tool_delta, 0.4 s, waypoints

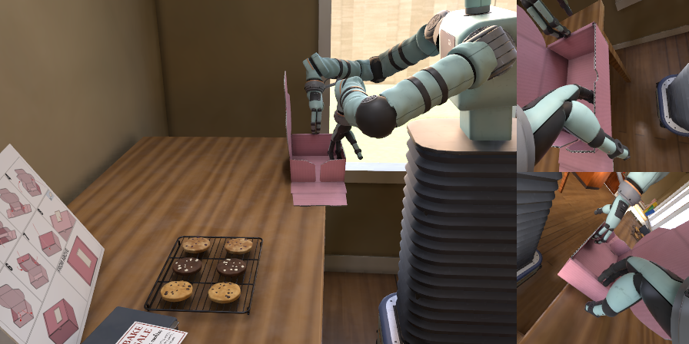R 174 489 1622, 1 100 3, -18 3 -98, 40, tips 13 13 105, 18 66 106, 3 66 106. L 240 523 1408, 25 91 -34, 55 -42 -72, 81, tips 13 10 103, 17 -80 106, 3 -91 105. Base. Camera 1378, -1 37 93, 100 3 0

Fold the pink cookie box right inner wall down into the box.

R499498511503500500501t500501500i499501500m500499500 L493502480500500500486t500485501i500498499m500511500
